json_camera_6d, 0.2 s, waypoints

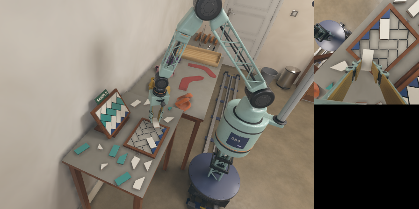R -13 102 1429, -12 74 66, -96 8 -26, 41. Base. Camera 1084, 10 -76 -65
{"arm": {"position": [-0.013, 0.102, 1.429], "rotation": [0.244, 0.664, -0.707, -0.963, 0.078, -0.259], "gripper": 0.041}, "base": [0.000, 0.000, 0.000]}

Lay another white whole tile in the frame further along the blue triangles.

{"arm": {"position": [0.005, 0.136, 1.417], "rotation": [0.370, 0.630, -0.683, -0.924, 0.170, -0.344], "gripper": 0.035}, "base": [0.000, 0.000, 0.000]}
